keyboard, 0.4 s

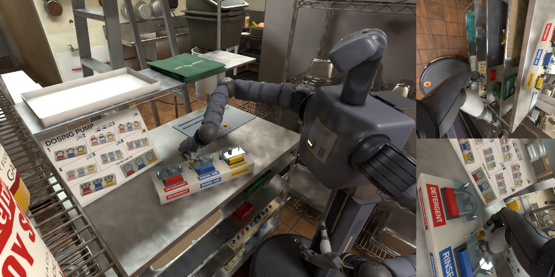R -86 662 826, 11 96 26, -91 -1 42, 17, tips 15 25 125, 15 69 125, 6 44 74, -10 40 66, -22 40 59. L 333 719 492, -4 5 100, 51 -86 7, 96, tips 15 12 123, 21 -106 124, 4 -106 125, -13 -107 122, -28 -104 102. Base. Camera 771, -1 56 83, 100 1 0

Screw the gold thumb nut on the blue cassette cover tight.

R> r2 w1 k10 e11 j6
